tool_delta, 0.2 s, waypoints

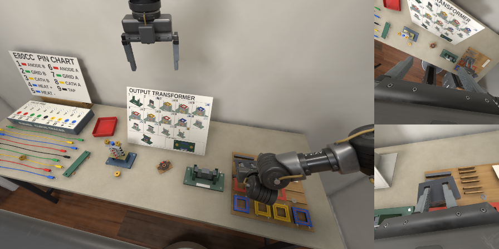R 259 652 340, 15 67 73, 99 -8 -13, 32. L -92 236 439, 0 100 0, 100 0 4, 110. Base. Camera 735, 0 74 67, 100 0 0

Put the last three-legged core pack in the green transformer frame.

R507498493500500494488 L500499500 B500500500
